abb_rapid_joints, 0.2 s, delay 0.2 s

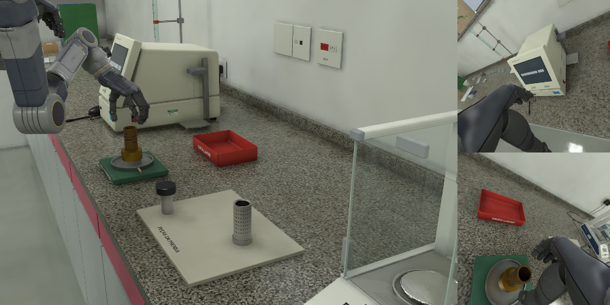R joints -14 15 -8 95 -37 -107 80, 444 -195 164, 0 0 -100, 33 -94 0, 68, tips 15 5 124, 21 88 126, 4 89 126, -12 89 122, -28 90 109. L joints -54 59 57 112 -44 -98 -30, 492 142 370, 0 0 -100, -100 0 0, 96, tips 15 12 123, 21 -106 124, 4 -106 125, -13 -107 122, -28 -104 102. Torso joints 828. Base. Camera -598 -1092 550, 82 45 -35, 48 -88 -1
T_ROB_R: MoveAbsJ [-13.5,14.5,-8.5,95.2,-36.6,-107.4,80.5], vmax, fine, tool0;
T_ROB_R: g_MoveTo 68.3;
T_ROB_R: Set_thumb [14.9,5.0,124.4];
T_ROB_R: Set_index [21.3,88.1,125.6];
T_ROB_R: Set_middle [3.6,88.6,125.7];
T_ROB_R: Set_ring [-12.5,88.8,121.8];
T_ROB_R: Set_little [-27.8,89.5,109.1];
T_ROB_L: MoveAbsJ [-54.4,58.8,56.9,112.1,-44.0,-98.2,-30.5], vmax, fine, tool0;
T_ROB_L: g_MoveTo 96.0;
T_ROB_L: Set_thumb [15.1,12.0,123.1];
T_ROB_L: Set_index [21.1,-105.7,124.2];
T_ROB_L: Set_middle [4.0,-106.2,125.3];
T_ROB_L: Set_ring [-12.5,-106.9,121.5];
T_ROB_L: Set_little [-28.1,-104.4,102.2];
Set_torso [828.3];
Set_base [0.0,0.0,0.0];

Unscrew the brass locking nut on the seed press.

T_ROB_R: MoveAbsJ [-14.7,16.7,-7.4,90.7,-36.5,-110.1,87.8], vmax, fine, tool0;
T_ROB_R: g_MoveTo 68.4;
T_ROB_R: Set_thumb [15.5,5.0,124.4];
T_ROB_R: Set_index [21.3,88.3,125.6];
T_ROB_R: Set_middle [3.7,88.8,125.7];
T_ROB_R: Set_ring [-12.4,89.3,121.8];
T_ROB_R: Set_little [-27.9,90.5,109.1];
T_ROB_L: MoveAbsJ [-54.4,58.8,56.9,112.0,-44.0,-98.1,-30.4], vmax, fine, tool0;
Set_base [0.1,0.0,0.0];
